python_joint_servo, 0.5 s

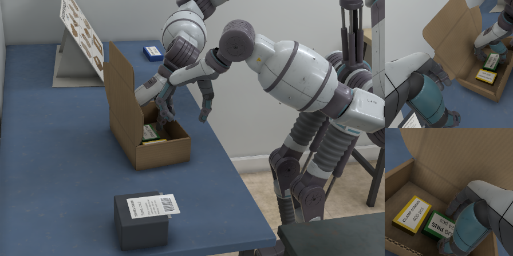R joints 63 21 -78 96 19 -75 69, 667 93 44, 0 0 -100, 99 11 0, 57, tips 22 17 153, 30 95 155, 6 95 155. L joints 28 45 -8 116 54 -80 -2, 616 326 207, -1 0 -100, -88 47 1, 62, tips 21 -17 153, 30 -99 155, 6 -99 154. Torso joints 542. Base. Camera 1015 1542 877, -28 -83 -49, -95 29 6
right.servo_j([1.099, 0.365, -1.357, 1.677, 0.329, -1.312, 1.203])
right.gripper.move(0.057)
right.move_thumb(0.022, 0.017, 0.153)
right.move_index(0.030, 0.095, 0.155)
right.move_middle(0.006, 0.095, 0.155)
left.servo_j([0.483, 0.793, -0.132, 2.018, 0.945, -1.392, -0.031])
left.gripper.move(0.062)
left.move_thumb(0.021, -0.017, 0.153)
left.move_index(0.030, -0.099, 0.155)
left.move_middle(0.006, -0.099, 0.154)
torso.move(0.542)
base.move(0.000, 0.000, 0.000)

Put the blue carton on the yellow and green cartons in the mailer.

right.servo_j([1.172, 0.464, -1.301, 1.861, 0.437, -1.433, 1.179])
right.gripper.move(0.094)
right.move_thumb(0.022, 0.000, 0.153)
right.move_index(0.030, 0.115, 0.155)
right.move_middle(0.006, 0.114, 0.155)
left.servo_j([0.484, 0.793, -0.133, 2.021, 0.944, -1.394, -0.028])
left.move_thumb(0.021, -0.016, 0.153)
left.move_index(0.030, -0.100, 0.155)
